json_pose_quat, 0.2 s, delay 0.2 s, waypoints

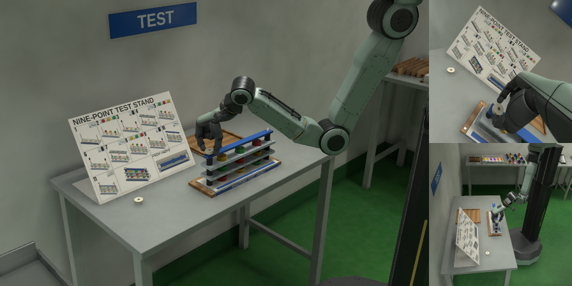R 584 193 161, 0 0 -100, 93 -38 0, 17, tips 16 31 149, 24 82 150, 8 53 84, -14 50 75. Base. Camera 25 1521 863, 34 -84 -43, -93 -38 0
{"arm": {"position": [0.584, 0.193, 0.161], "rotation": [0.001, -0.830, -0.557, 0.001], "gripper": 0.017, "thumb": [0.016, 0.031, 0.149], "index": [0.024, 0.082, 0.150], "middle": [0.008, 0.053, 0.084], "ring": [-0.014, 0.050, 0.075]}, "base": [0.000, 0.000, 0.000]}

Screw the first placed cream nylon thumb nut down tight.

{"arm": {"rotation": [0.000, -0.830, -0.558, 0.001], "gripper": 0.000, "thumb": [0.005, 0.046, 0.149], "index": [0.037, 0.069, 0.149], "ring": [-0.013, 0.050, 0.075]}, "base": [0.000, 0.000, -0.001]}
